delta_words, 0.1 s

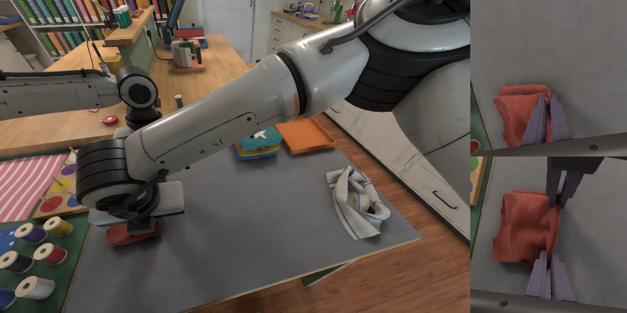R -179 395 179, -19 95 23, 96 13 25, 8. L -207 396 287, -11 99 -10, 96 13 25, 8. Base. Head 0 46. Camera 1257, 0 72 70, 100 0 0

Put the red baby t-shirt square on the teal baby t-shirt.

R left 1 up 27 away 1 tipright 1 close 1 L left 1 up 27 tipright 1 close 3 B500500500 E500501
